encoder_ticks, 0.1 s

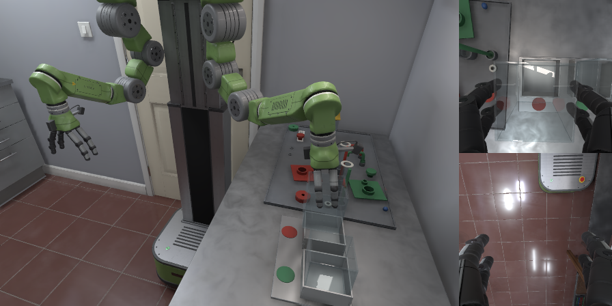R joints 13 -40 73 85 105 164 2, 373 -266 972, 0 0 -100, 0 100 0, 126, tips 18 -74 147, 18 74 147, -18 74 147, -18 -74 147. L joints 51 -9 64 60 121 135 -101, 344 579 981, -2 21 -98, 100 6 0, 94, tips 18 55 147, 18 -55 148, -18 -55 148, -18 55 148. Torso joints 776. Base. Camera 982 514 1454, -81 -27 -52, -31 95 -1
2199,1595,2877,3016,3247,3918,2072,126,18,-74,147,18,74,147,-18,74,147,-18,-74,147,2628,1945,2775,2736,3425,3584,901,94,18,55,147,18,-55,148,-18,-55,148,-18,55,148,776,0,0,2048

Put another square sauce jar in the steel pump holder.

2200,1595,2876,3017,3248,3917,2072,126,18,-74,147,18,74,147,-18,74,147,-18,-74,147,2627,1994,2737,2711,3445,3557,923,79,18,35,147,18,-24,147,-18,-25,147,-18,25,147,776,0,0,2048
